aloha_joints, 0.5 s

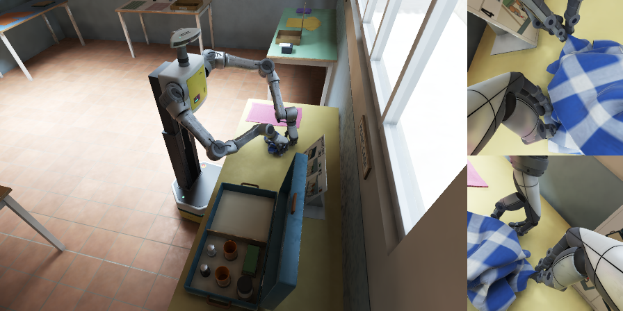R joints 48 23 -63 87 26 -60 46, 684 17 70, 1 0 -100, 89 46 1, 0, tips 17 42 135, 26 54 136, 6 53 136, -11 52 132. L joints 77 36 -108 75 88 -38 16, 692 169 22, -29 27 -92, -68 62 39, 23, tips 15 -30 134, 24 -68 134, 7 -70 135, -11 -72 132. Torso joints 833. Base. Camera 933 -1256 1326, -30 63 -71, 92 38 -5
[1.341, 0.622, -1.880, 1.311, 1.542, -0.660, 0.274, 0.22, 0.015, -0.030, 0.134, 0.024, -0.068, 0.134, 0.007, -0.070, 0.135, -0.011, -0.072, 0.132, 0.837, 0.395, -1.103, 1.523, 0.458, -1.050, 0.806, 0.00, 0.017, 0.042, 0.135, 0.026, 0.054, 0.136, 0.006, 0.053, 0.136, -0.011, 0.052, 0.132, 0.833, 0.000, 0.000, 0.000]

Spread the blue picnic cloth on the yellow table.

[1.329, 0.575, -1.859, 1.233, 1.576, -0.678, 0.228, 0.29, 0.015, -0.030, 0.134, 0.025, -0.078, 0.137, 0.006, -0.074, 0.136, -0.011, -0.072, 0.131, 0.838, 0.394, -1.103, 1.519, 0.460, -1.049, 0.804, 0.00, 0.024, 0.086, 0.110, 0.018, 0.027, 0.122, 0.005, 0.040, 0.129, -0.011, 0.052, 0.132, 0.833, 0.000, 0.000, 0.000]
